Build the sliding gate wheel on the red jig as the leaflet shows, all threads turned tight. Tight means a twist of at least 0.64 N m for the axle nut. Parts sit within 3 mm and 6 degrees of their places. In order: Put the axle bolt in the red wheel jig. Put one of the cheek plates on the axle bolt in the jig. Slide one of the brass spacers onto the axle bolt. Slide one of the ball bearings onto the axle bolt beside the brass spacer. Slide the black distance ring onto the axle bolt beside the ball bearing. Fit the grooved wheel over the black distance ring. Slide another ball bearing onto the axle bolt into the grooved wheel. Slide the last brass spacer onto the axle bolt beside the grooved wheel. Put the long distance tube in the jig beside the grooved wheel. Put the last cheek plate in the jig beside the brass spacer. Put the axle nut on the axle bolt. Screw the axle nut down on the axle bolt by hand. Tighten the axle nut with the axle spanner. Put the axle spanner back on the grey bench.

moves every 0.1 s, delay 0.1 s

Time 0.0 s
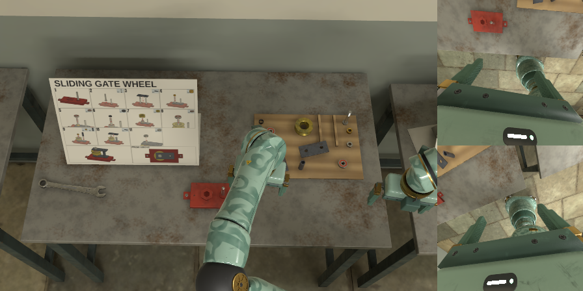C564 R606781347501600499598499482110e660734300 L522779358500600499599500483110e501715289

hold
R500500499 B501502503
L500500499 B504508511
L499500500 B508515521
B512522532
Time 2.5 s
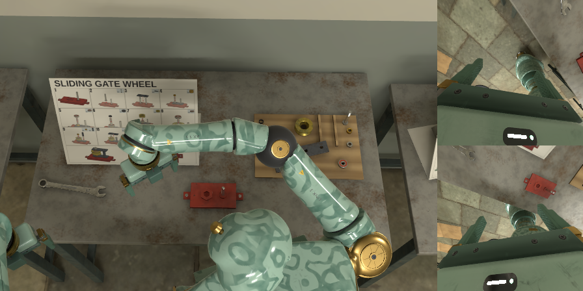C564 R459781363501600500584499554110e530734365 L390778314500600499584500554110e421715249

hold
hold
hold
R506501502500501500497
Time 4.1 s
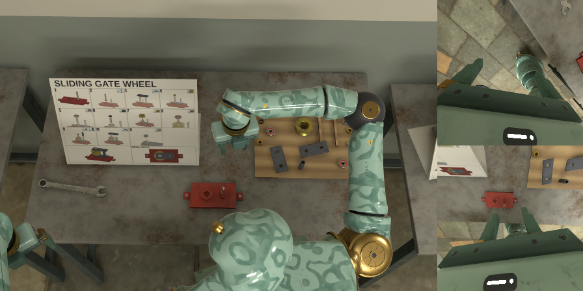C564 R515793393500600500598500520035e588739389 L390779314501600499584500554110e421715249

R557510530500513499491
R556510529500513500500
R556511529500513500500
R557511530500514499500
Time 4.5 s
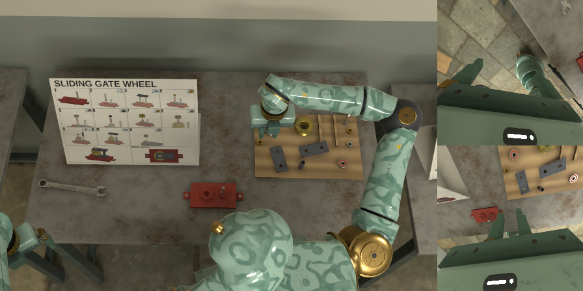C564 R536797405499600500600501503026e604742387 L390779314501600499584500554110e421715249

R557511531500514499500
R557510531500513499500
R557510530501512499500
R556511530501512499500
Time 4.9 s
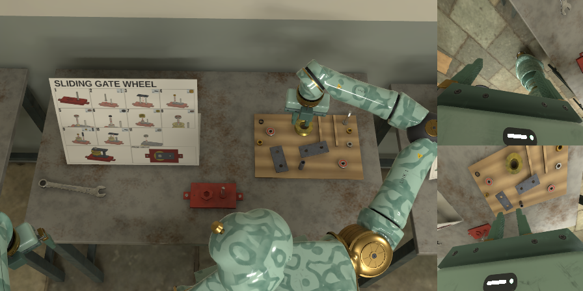C564 R563802420499600500598500481026e624749380 L390779314501600499584500554110e421715249

R556511530500512499500
R557511531500512499500
R557511530501511499500
R555512529501510499500
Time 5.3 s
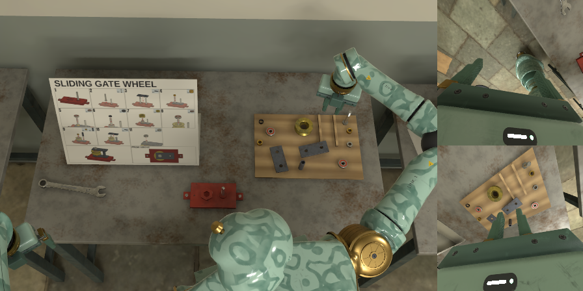C564 R583807431500600499594500466026e630753376 L390779314501600499584500554110e421715249

R552515527501509500500
R540524522501507499500
R526532514501505499500
R512532507
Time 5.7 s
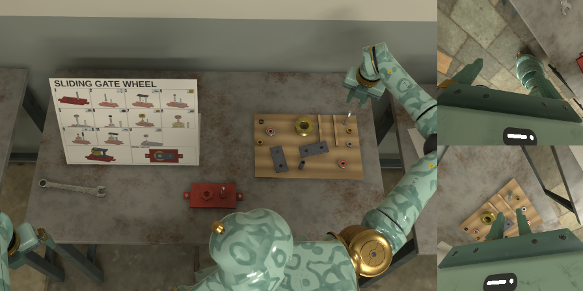C564 R602816441500600500590500456026e633757375 L390778314500600499584500554110e421715249

R504527502
R501519501
R501512501
hold
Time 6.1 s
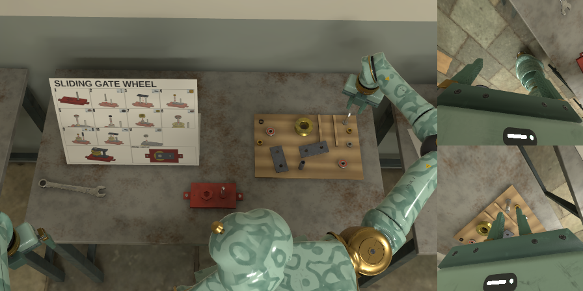C564 R604826442500600500589500454026e633762376 L390779314500600499584500554110e421715249

hold
R500499499
hold
hold
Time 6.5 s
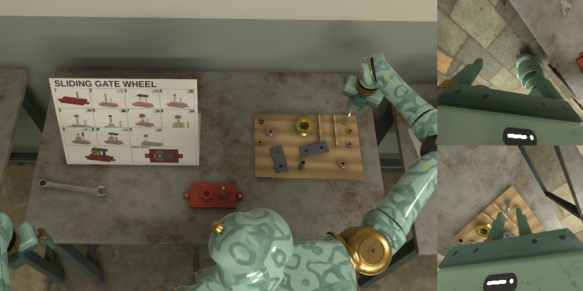C564 R604827443500600501589500454026e633763376 L390779314500600499584500554110e421715249

R500500500
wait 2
R497504500
R495510501
R496518501
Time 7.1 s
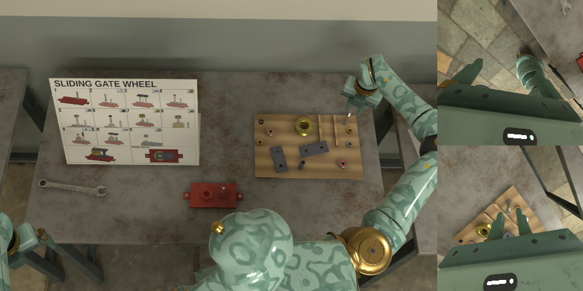C564 R603829443500600500589500454026e632764376 L390779314500600499584500554110e421715249

R498524501
R500523500
R500519499500501500500
R500512499
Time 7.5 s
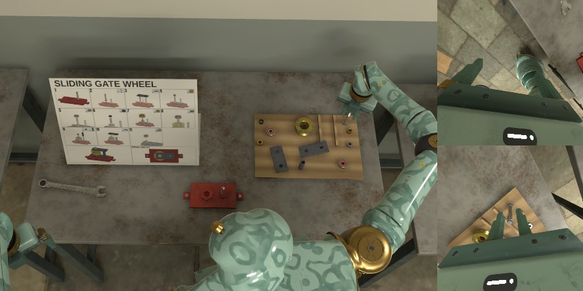C564 R603838443500600500589500454026e631766378 L390779314500600499584500554110e421715249

R500507500500500500500
R500503500
hold
hold
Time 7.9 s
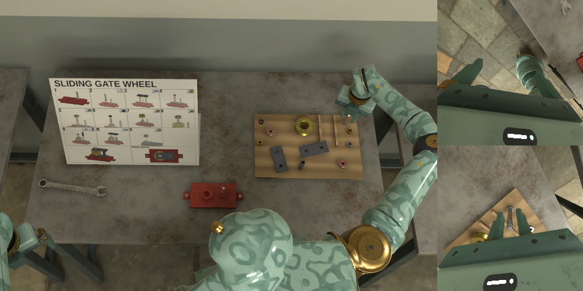C564 R603841443500600500589500454026e631768378 L390779314500600499584500554110e421715249

R501499500500500500474
hold
hold
hold
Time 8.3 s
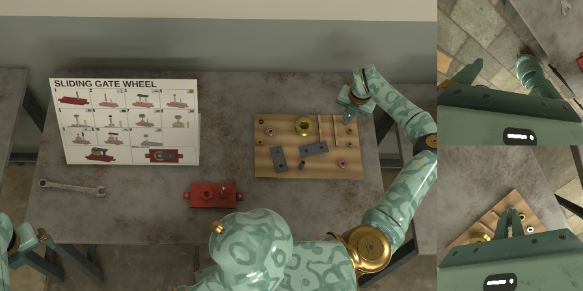C564 R603841443500600500589500454009e631768378 L390779314500600499584500554110e421715249

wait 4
R499499499
hold
hold
hold
R500494500
R500486500
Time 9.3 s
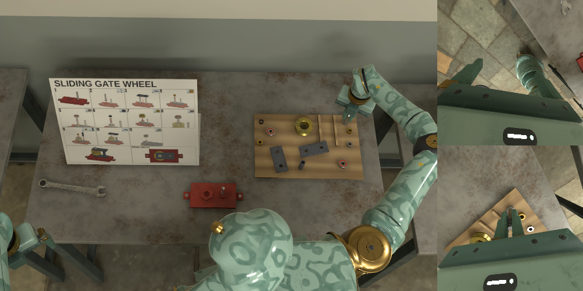C564 R603841443500600500589500454009e631768378 L390779314500600499584500554110e421715249

R500474499
R499464498
R493456495500498500500
R484454491500496500500
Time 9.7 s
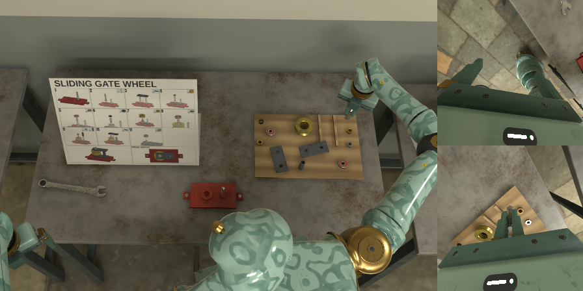C564 R602831443500600500589500454009e632764377 L390779314500600499584500554110e421715249

R468466482499494500500
R453481474499493500500
R447493471499492500500e493492505
R445498469499491500500e489493509
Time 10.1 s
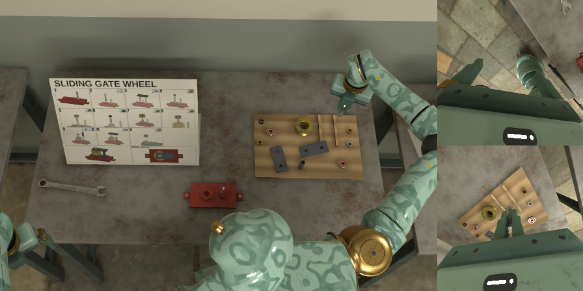C564 R590816436500600501592500461009e632759376 L390779314500600499584500554110e421715249

R444500468500491500500e485495510
R445500468500491500500e482496514
R445500468499490501500e477495516
R445500468499490501500e473494516
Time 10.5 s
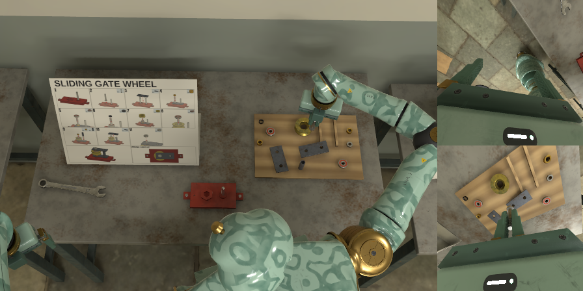C564 R564816421501600501597499475009e623755382 L390779314500600499584500554110e421715249

R444500468499490501500
R444500468500490501500
R444500468500491501500
R444500468499490500500
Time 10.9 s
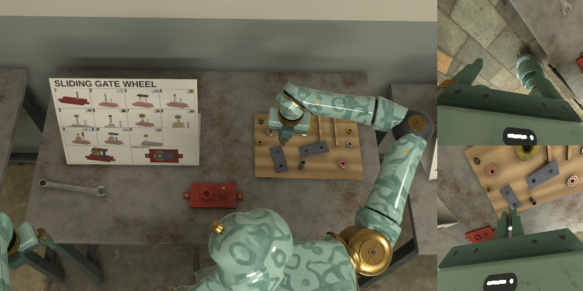C564 R543816409500600501599500488009e613753387 L390779314500600499584500554110e421715249

R445500469499491500500
R444500468500491501500
R444500468500492501500
R445501468499493501500
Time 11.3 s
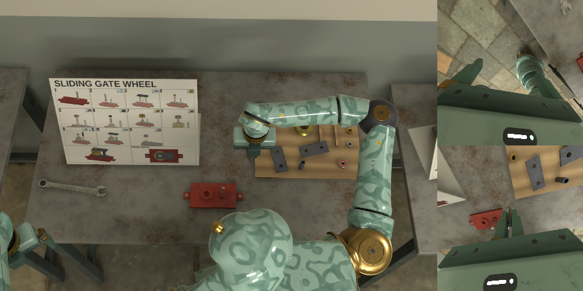C564 R517816394501600501600499503009e586752394 L390779314500600499584500554110e421715249

R445501468499493501500
R449502470500494501500
R460510477500496501500
R473521484
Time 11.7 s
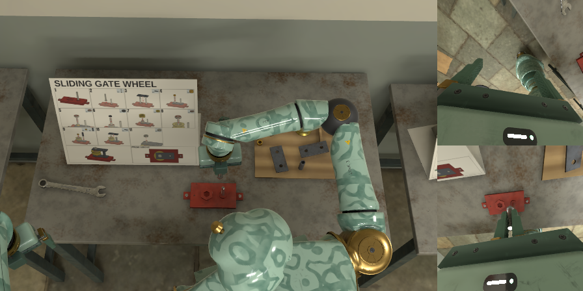C564 R497816383501600500599499511009e569752393 L390779314500600499584500554110e421715249

R486529492
R495532497
R500530499
R501526499
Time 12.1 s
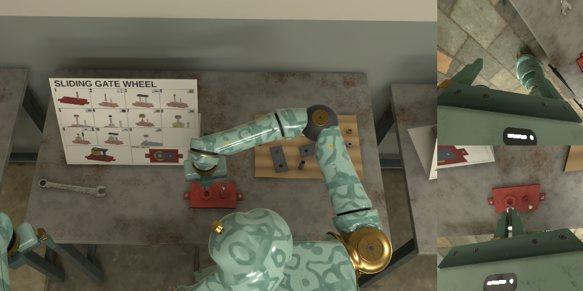C564 R490829378500600500599500513009e560760393 L390779314500600499584500554110e421715249

R500519499
R500512499
hold
hold
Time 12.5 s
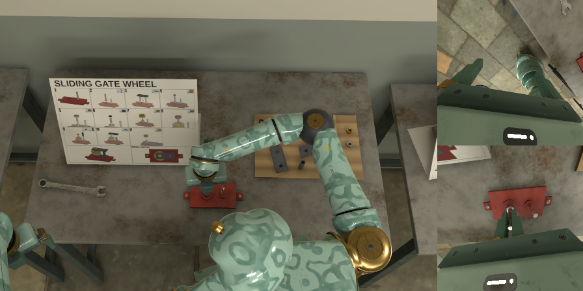C564 R490836378500600500599500513009e560764393 L390779314500600499584500554110e421715249

R500499500
hold
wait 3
R500500500
R500501500500501500500
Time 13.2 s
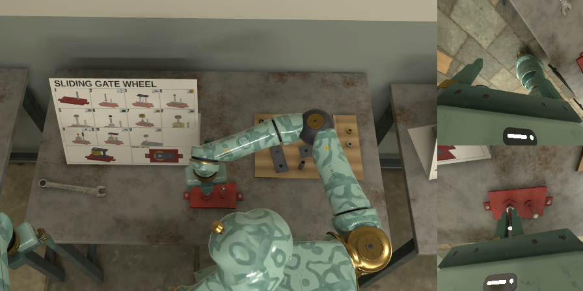C564 R490836378500600500599500513009e559764393 L390779314500600499584500554110e421715249

R500502500
R500503500
R500503500
R500503500
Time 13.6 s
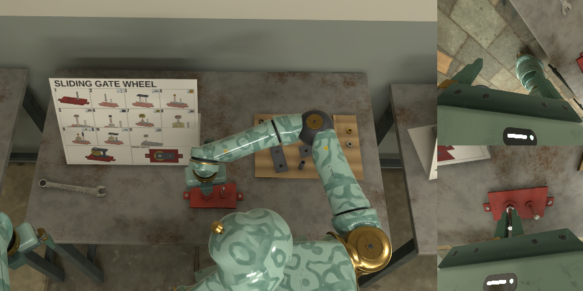C564 R490837378500600500599500512009e559765393 L390779314500600499584500554110e421715249

R501504499
R501504499
R501503500
hold
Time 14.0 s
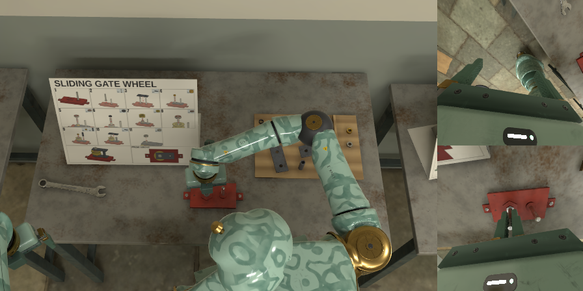C564 R490839378500600500599500512009e559766393 L390779314500600499584500554110e421715249

hold
hold
R500499499500500500512
hold
hold
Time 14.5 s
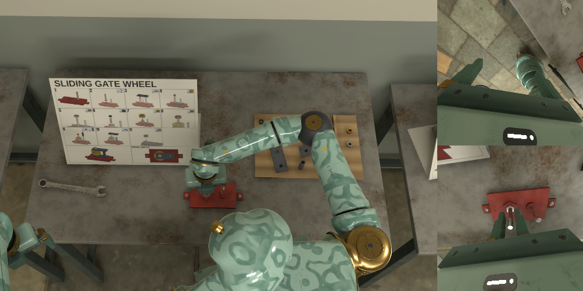C564 R490839378500600500599500512021e559766393 L390779314500600499584500554110e421715249

hold
R501497500
R501491500
R500480499
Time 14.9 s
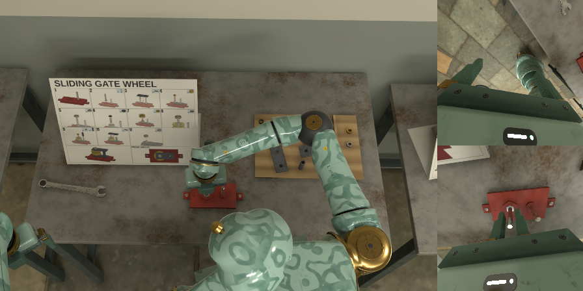C564 R490838378500600500599500512021e559765393 L390779314500600499584500554110e421715249

R500468499
R507463503500499500509
R519465510
R533475517500499500515
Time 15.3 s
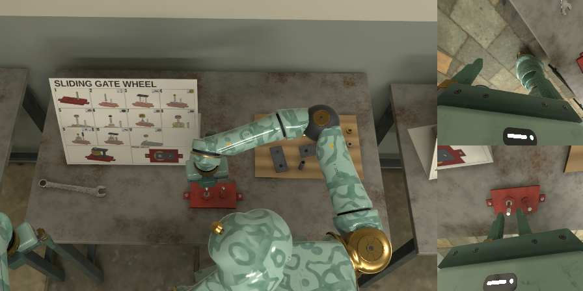C564 R493823380500600500599500512030e564756393 L389779314501600499584500554110e421715249

R547490524500498500500
R555501528500498499512e555503504
R556504530500498499500e556504500
R557504530500498499503
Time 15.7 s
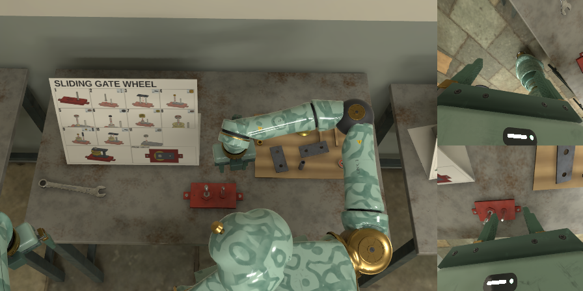C564 R515822392499600500599501515053e587755394 L390779314501600499584500554110e421715249

R557504530500498499500
R557504529500498499500
R556505529500498499500
R545514523
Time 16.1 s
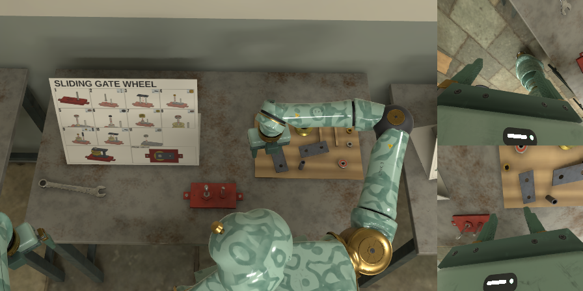C564 R539823405500600500598500518056e609756389 L390779314501600499584500554110e421715249

R528529514500499499500
R514536507
R505532503501499500500
R502524501
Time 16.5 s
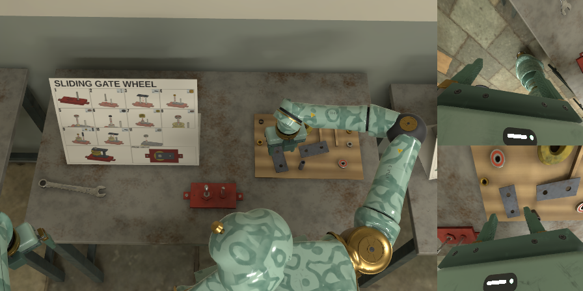C564 R546835409500600500598500520056e614761388 L390779314501600499584500554110e421715249

R500515500
R500507499
R500503500
hold
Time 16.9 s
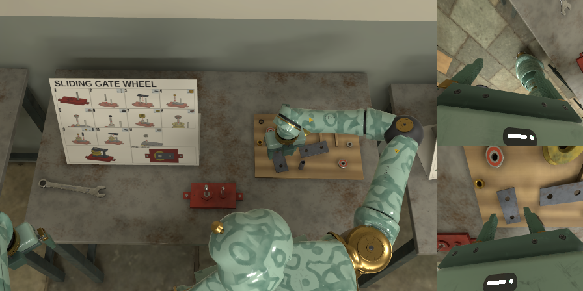C564 R547840409500600500598500520056e614764389 L390779314500600499584500554110e421715249

hold
R500499499
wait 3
R500505500
R500510500
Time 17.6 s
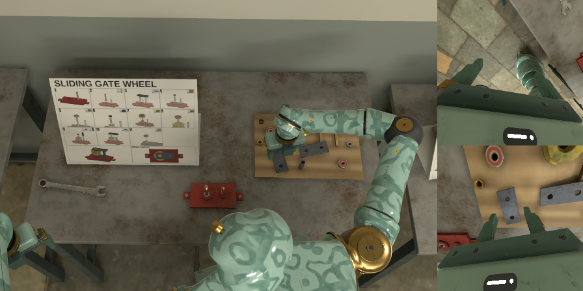C564 R546841409500600500598500520056e614765389 L390779314500600499584500554110e421715249

R500514500
R500515500
R500512499
R500507500
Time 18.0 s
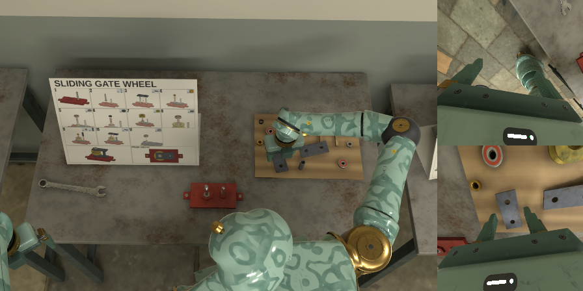C564 R546847409500600500598500520056e613768390 L390779314500600499584500554110e421715249

hold
hold
R501500499500500500460
R501500499500500500460
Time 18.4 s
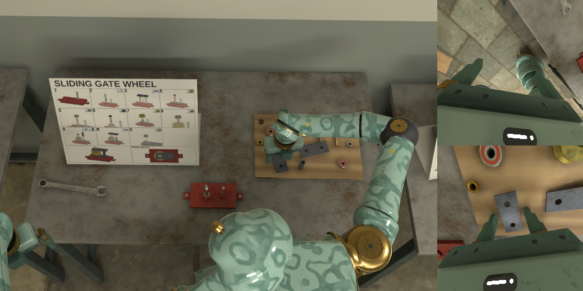C564 R546848409500600500598500520056e612768390 L390779314500600499584500554110e421715249

R500500500500500500460
R500499500500500500490
R500499500500500499490
R500500500500500499490
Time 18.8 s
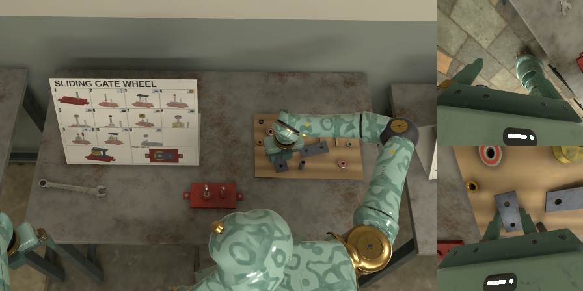C564 R546848409500600500598500520039e613768390 L390779314500600499584500554110e421715249

R500500499500500500500
hold
hold
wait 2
R500494500
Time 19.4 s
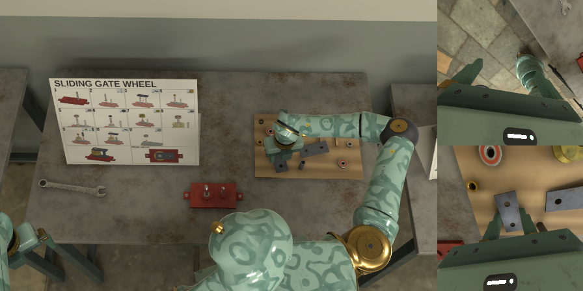C564 R546848409500600500598500520039e612768390 L390779314500600499584500554110e421715249

R500487500
R500475500
R499464499500502500500
R495456496500513500500
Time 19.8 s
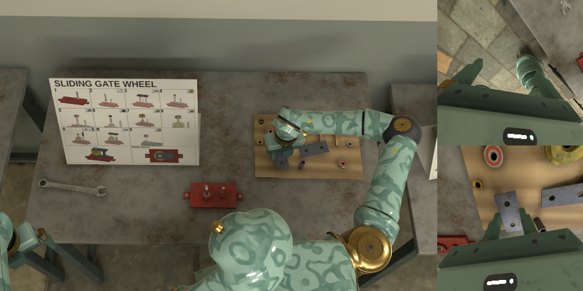C564 R546838409500600500598500519039e614764389 L390779314500600499584500554110e421715249

R489455493499524500500
R479465487499531500500
R470479482500534500500
R467491480500535500500
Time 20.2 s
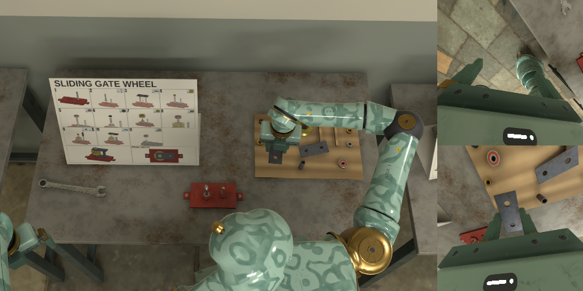C564 R538824404500600500597500476039e609758390 L390779314500600499584500554110e421715249

R467497480499535501500
R468499481499534501500
R469499481500534500500
R468499481500535500500
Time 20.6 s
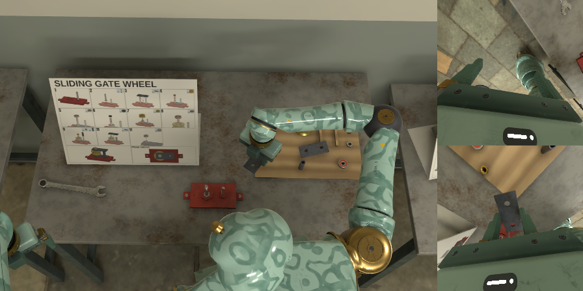C564 R526823397500600500576499436039e600759393 L390779314500600499584500554110e421715249

R468500480500534501500
R467500480500534501500
R465499479500534501500
R464499478500532500500
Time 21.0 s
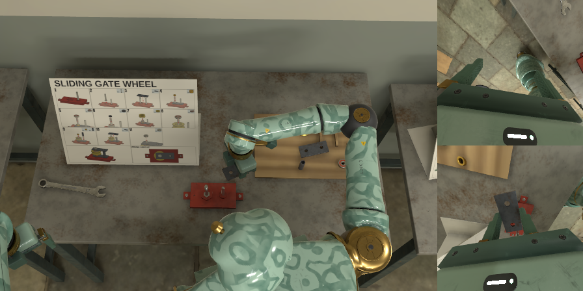C564 R511823388500600500535500406039e586762396 L390779314500600499584500554110e421715249

R465500479500528500500
R472503483500518501500
R479506487500510501500
R489507493
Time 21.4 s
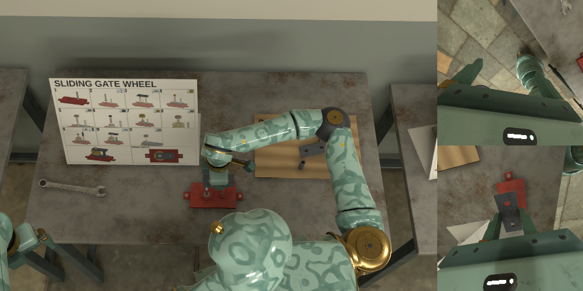C564 R498824380500600500500500400039e570765395 L389779314500600499584500554110e421715249

R496507497
hold
hold
hold
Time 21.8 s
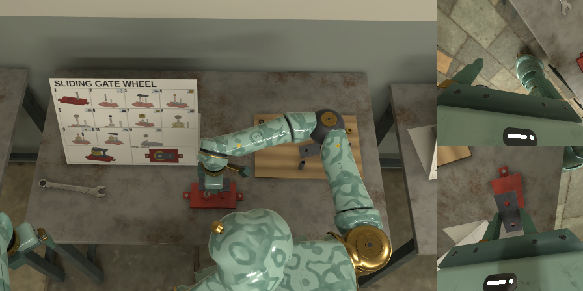C564 R496827378500600500499500400039e567767395 L390779314500600499584500554110e421715249

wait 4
R500501499
R500503498
R500504498
R501504499
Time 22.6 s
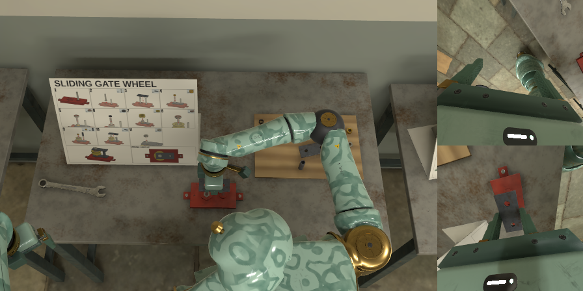C564 R496828378500600500499500400039e567768395 L390779314500600499584500554110e421715249

R501503500
R500503500
R500503500
R500504499
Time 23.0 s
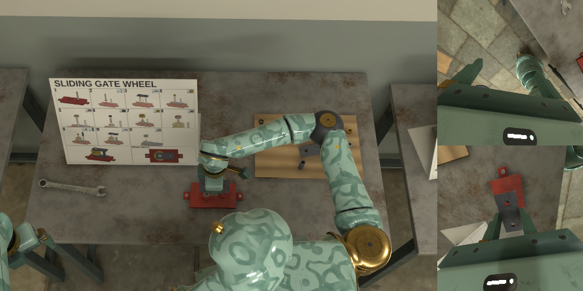C564 R496830378500600500499500400039e567769395 L390779314500600499584500554110e421715249

R500505499
R500505500
R501504500
R501504500
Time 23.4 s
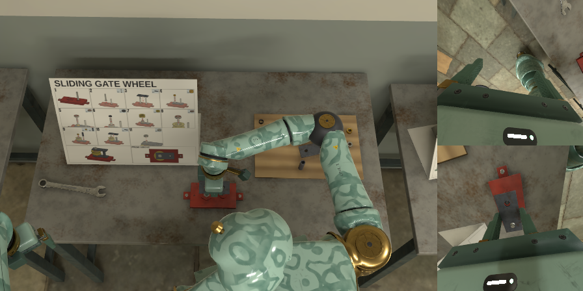C564 R496832378500600500499500400039e567770395 L390779314500600499584500554110e421715249

R500505500
R500505500
R500505499
R501505499
